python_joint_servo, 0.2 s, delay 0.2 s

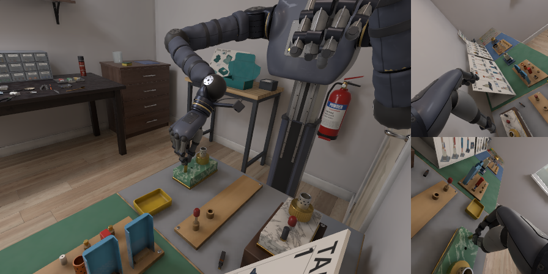R joints 72 34 -101 102 28 -66 86, 566 -107 77, 6 -2 -100, 100 2 6, 0, tips 16 37 124, 16 57 125, 6 45 63, -10 43 56, -22 42 51. L joints 58 13 -19 105 17 -111 23, 610 165 387, 17 0 -99, -99 0 -17, 96, tips 15 12 123, 21 -106 124, 4 -106 125, -13 -107 122, -28 -104 102. Torso joints 803. Camera 940 249 404, -71 -56 -44, -64 76 7
right.servo_j([1.256, 0.596, -1.758, 1.772, 0.480, -1.149, 1.504])
right.gripper.move(0.000)
right.move_thumb(0.016, 0.037, 0.124)
right.move_index(0.016, 0.057, 0.125)
right.move_middle(0.006, 0.045, 0.063)
right.move_ring(-0.010, 0.043, 0.056)
right.move_little(-0.022, 0.042, 0.051)
left.servo_j([1.013, 0.224, -0.339, 1.840, 0.291, -1.939, 0.410])
left.gripper.move(0.096)
left.move_thumb(0.015, 0.012, 0.123)
left.move_index(0.021, -0.106, 0.124)
left.move_middle(0.004, -0.106, 0.125)
left.move_ring(-0.013, -0.107, 0.122)
left.move_little(-0.028, -0.104, 0.102)
torso.move(0.803)

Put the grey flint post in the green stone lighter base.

right.servo_j([1.228, 0.583, -1.763, 1.743, 0.450, -1.135, 1.513])
right.move_thumb(0.018, 0.049, 0.120)
right.move_index(0.018, 0.047, 0.122)
right.move_ring(-0.010, 0.043, 0.055)
right.move_little(-0.021, 0.041, 0.051)
